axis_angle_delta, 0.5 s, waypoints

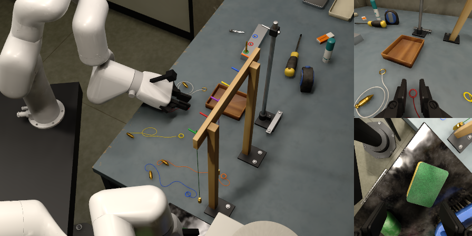R 461 -267 970, 4 5 -100, 100 9 4, 89. L 528 251 855, 86 -15 -49, -17 -99 0, 23. Camera 535 -699 2092, -2 58 -81, 100 -6 -6

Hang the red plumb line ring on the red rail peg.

left position: 0.1 0.0 -1.1; rotation: -0.08 -1.00 -0.03 0.4; gripper: 1.8
